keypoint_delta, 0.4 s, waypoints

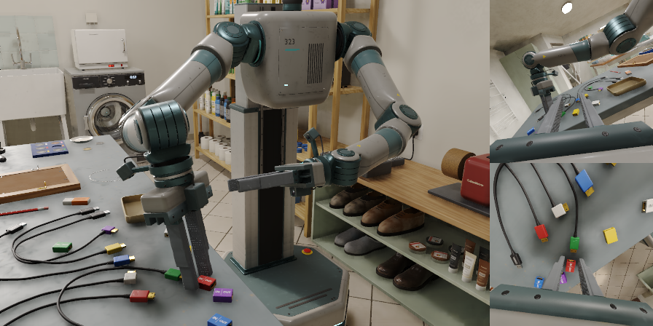R -82 401 625, 19 98 -9, 43 1 90, 34. L -15 308 805, -91 0 -42, -39 31 87, 40. Camera 418, 0 31 95, 100 1 0

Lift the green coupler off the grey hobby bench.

R469461511500499495501499508 L488500510500500500500500500
